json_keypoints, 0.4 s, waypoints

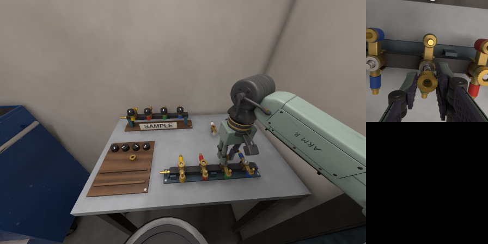R 434 -249 98, 0 1 -100, 14 99 1, 24. Base. Camera 237 -26 468, 73 -23 -64, -30 -95 0
{"arm": {"points": [433.9, -249.6, 217.9, 430.8, -270.4, 97.8, 437.1, -227.0, 98.1]}, "base": [0.0, 0.0, 0.000]}

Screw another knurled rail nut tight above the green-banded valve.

{"arm": {"points": [427.2, -249.3, 207.3, 423.1, -266.7, 87.2, 430.5, -229.6, 87.5]}, "base": [-0.1, 0.1, 0.000]}
